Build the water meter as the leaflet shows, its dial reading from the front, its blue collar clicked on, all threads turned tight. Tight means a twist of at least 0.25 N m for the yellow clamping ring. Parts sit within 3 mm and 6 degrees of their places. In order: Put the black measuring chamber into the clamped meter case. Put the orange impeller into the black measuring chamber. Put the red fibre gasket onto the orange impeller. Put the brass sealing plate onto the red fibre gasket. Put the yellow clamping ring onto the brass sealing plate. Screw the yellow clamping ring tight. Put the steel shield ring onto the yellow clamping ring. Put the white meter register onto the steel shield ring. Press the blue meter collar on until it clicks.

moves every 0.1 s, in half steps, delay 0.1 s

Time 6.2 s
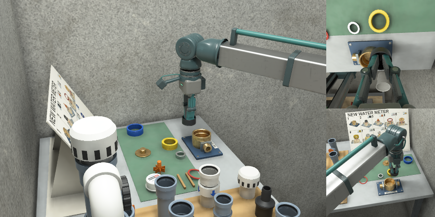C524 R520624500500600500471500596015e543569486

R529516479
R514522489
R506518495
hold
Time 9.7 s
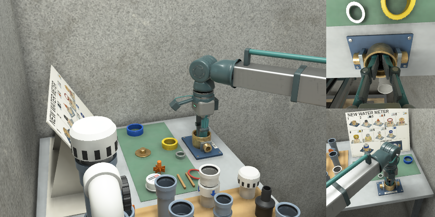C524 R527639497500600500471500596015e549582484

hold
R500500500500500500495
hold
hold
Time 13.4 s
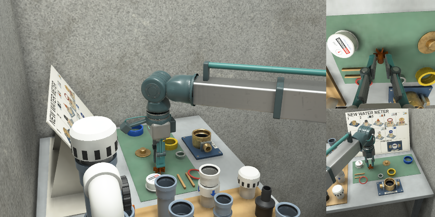C524 R493640463500600500471500596012e517582455

hold
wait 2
R500482500
R500464500
R503440503
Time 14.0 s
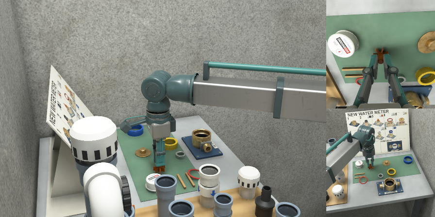C524 R493638463500600500471500596011e517581455

R508424507
R519420521
R536424535
R557448557
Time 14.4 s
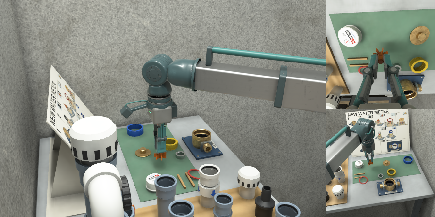C524 R496626466500600500471500596011e519570457

R575468573
R588488586
R593496592
R594500594
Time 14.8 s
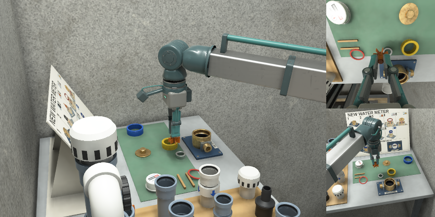C524 R508622478500600499471500596011e531567468

R593500592
R585500583
R574502572
R555506556
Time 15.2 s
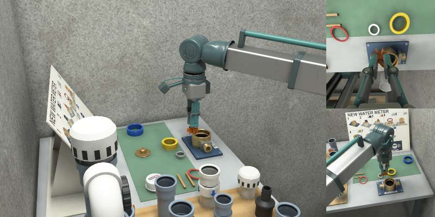C524 R522622492500600499471501596011e544567480

R539510538
R523518522
R513522513
R505518506
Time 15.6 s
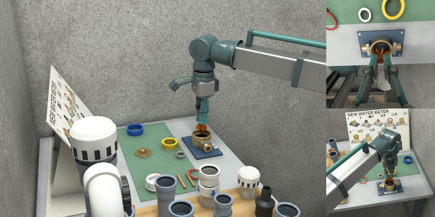C524 R527624497500600499471500596011e549569484

hold
hold
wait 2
R499502498
R499506498
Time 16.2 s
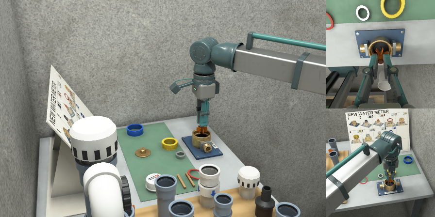C524 R528625497500600500471500596011e549570484

R499512498
R499514498
R499514498
R499514498
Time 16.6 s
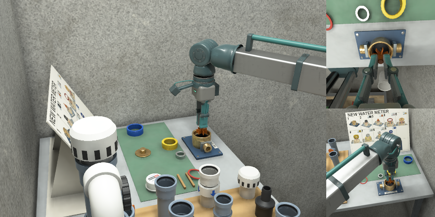C524 R527627497500600500471500596011e548572484

R500514500
R500514500
R500514500
R500514500
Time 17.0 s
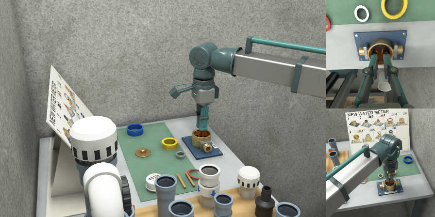C524 R527629497500600500471500596011e548573484

R500514500
R500514500
R500514500
R500514500
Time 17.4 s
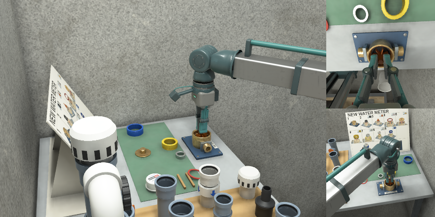C524 R527632497500600500471500596011e548575484

R500514500
R502514499
R500514500
R500514500
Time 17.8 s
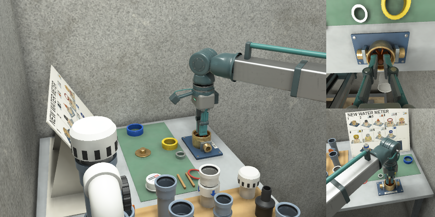C524 R527634497500600500471500596011e548578484

R500512500
hold
hold
hold
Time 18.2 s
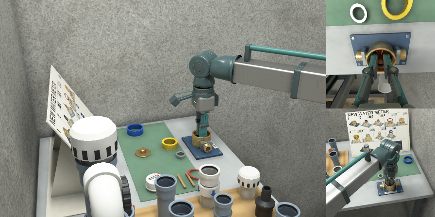C524 R527636497500600500471500596011e548579484

R500500500503500500505
hold
hold
R500502500500500500500
hold
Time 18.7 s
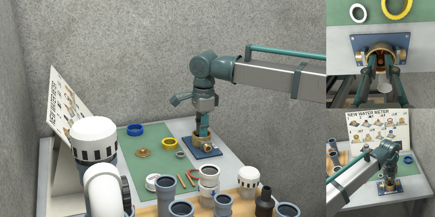C524 R527636497500600501471499596017e549579483

R500500500
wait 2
R500482500
R499466493
R497456471498500504500
R494462445496500508540
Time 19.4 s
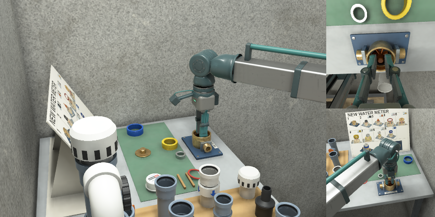C524 R527633497500600501471499596017e549575482

R491478412494500512540
R489492385493500516540
R487502366492500519540
R485506360492500522531
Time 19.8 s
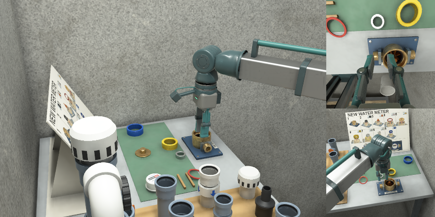C524 R526629485494600498471500596033e551573474

R486514365491500520500
R487522379492500519500
R491532412
R494536448
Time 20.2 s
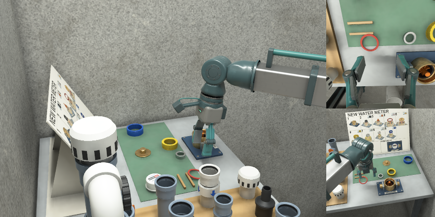C524 R524631462482598494471501596064e557577454

R497528477
R498516491498500501500
R500506497
hold
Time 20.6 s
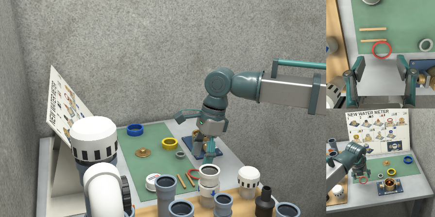C524 R523636457480598493471501596064e557580451

hold
R496516501
R491532502502500499500
R487544503503500497500
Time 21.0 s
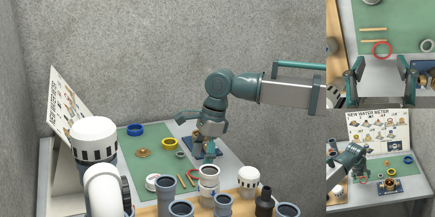C524 R523638457480598493471501596064e557582452

R486546501
R490542500
R493534498
R496520498
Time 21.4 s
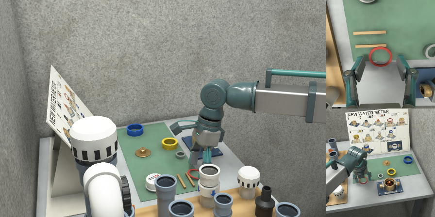C524 R521644457481598494471500596064e555586451

hold
hold
R500502500
R500502500500500500484
hold
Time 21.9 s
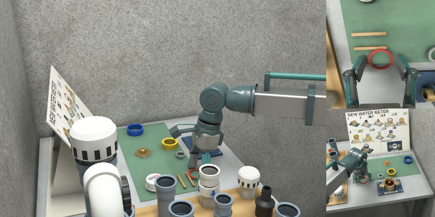C524 R521646457481598494471500596064e554588451

R500500500
hold
hold
hold
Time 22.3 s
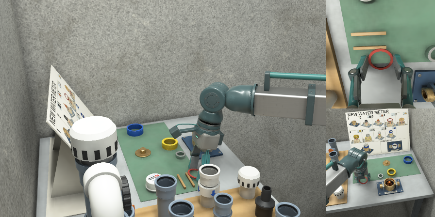C524 R521646457481598494471500596050e554588451

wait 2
R500484500
R500464500
R501438504
R502420512
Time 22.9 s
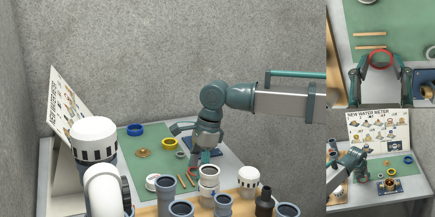C524 R521641457481598494471500596050e554585451

R505418532500500497500
R510428556502500493500
R515452588506500488500
R519472613506500485500
